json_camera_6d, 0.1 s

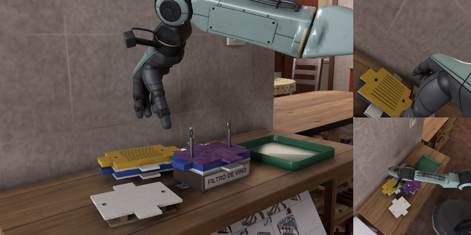R -52 -4 793, 8 97 24, -46 -18 87, 112, tips 19 -9 149, 28 122 150, 5 122 150, -16 122 145. Camera 286, -3 -98 -19
{"arm": {"position": [-0.052, -0.004, 0.793], "rotation": [-0.886, 0.177, -0.429, -0.458, -0.178, 0.871], "gripper": 0.112, "thumb": [0.019, -0.009, 0.149], "index": [0.028, 0.122, 0.150], "middle": [0.005, 0.122, 0.150], "ring": [-0.016, 0.122, 0.145]}}

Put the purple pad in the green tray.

{"arm": {"position": [-0.017, -0.027, 0.788], "rotation": [-0.870, 0.167, -0.464, -0.488, -0.163, 0.857], "gripper": 0.112, "thumb": [0.019, -0.009, 0.149], "index": [0.027, 0.122, 0.150], "middle": [0.006, 0.122, 0.150], "ring": [-0.016, 0.122, 0.145]}}
